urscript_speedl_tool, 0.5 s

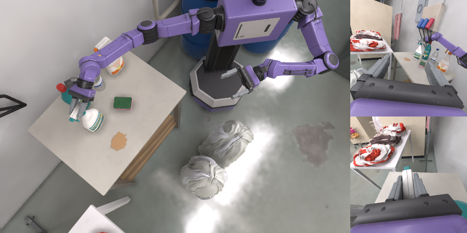R -433 970 272, -35 42 -84, -92 0 39, 28. L 229 943 386, -92 0 -40, -40 0 92, 94. Camera 1223, 0 97 26, 100 0 0

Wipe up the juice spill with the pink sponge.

speedl(in_tool([-0.003, 0.000, 0.003, 0.00, 0.01, -0.01]), a=5) # right
rq_move(109) # right
speedl(in_tool([0.000, 0.000, 0.000, 0.00, 0.00, 0.00]), a=5) # left
rq_move(0) # left
